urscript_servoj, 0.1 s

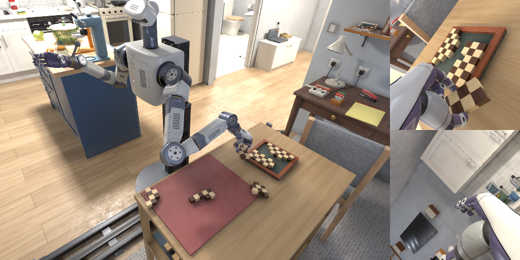R joints -15 38 34 138 -88 24 -131, 434 -286 463, 45 88 15, 80 -47 37, 96, tips 15 -12 123, 21 106 124, 4 106 125, -13 107 122, -28 104 102. L joints 44 30 138 134 -32 -69 -28, -133 509 83, 0 0 -100, 86 -51 0, 25, tips 15 -19 124, 14 -74 125, 7 -45 63, -10 -43 56, -22 -41 51. Torso joints 697. Base. Camera 720 955 883, -59 -55 -60, -71 71 5
servoj([-0.2580, 0.6705, 0.6017, 2.4031, -1.5342, 0.4134, -2.2784]) # right
rq_move(0) # right
set_thumb([0.015, -0.012, 0.123]) # right
set_index([0.021, 0.106, 0.124]) # right
set_middle([0.004, 0.106, 0.125]) # right
set_ring([-0.013, 0.107, 0.122]) # right
set_little([-0.028, 0.104, 0.102]) # right
servoj([0.7762, 0.5166, 2.4167, 2.3336, -0.5558, -1.2111, -0.4851]) # left
rq_move(188) # left
set_thumb([0.015, -0.019, 0.124]) # left
set_index([0.014, -0.074, 0.125]) # left
set_middle([0.007, -0.045, 0.063]) # left
set_ring([-0.010, -0.043, 0.056]) # left
set_little([-0.022, -0.041, 0.051]) # left
set_torso([0.697])
set_base([0.000, 0.000, 0.0000])

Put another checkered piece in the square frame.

servoj([-0.2582, 0.6696, 0.6016, 2.4035, -1.5347, 0.4129, -2.2786]) # right
servoj([0.5862, 0.5616, 2.5298, 2.2722, -0.4002, -1.3662, -0.6653]) # left
rq_move(229) # left
set_thumb([0.015, -0.033, 0.121]) # left
set_index([0.016, -0.060, 0.122]) # left
set_ring([-0.011, -0.043, 0.056]) # left
set_little([-0.021, -0.041, 0.052]) # left
set_base([0.000, 0.000, -0.0004])
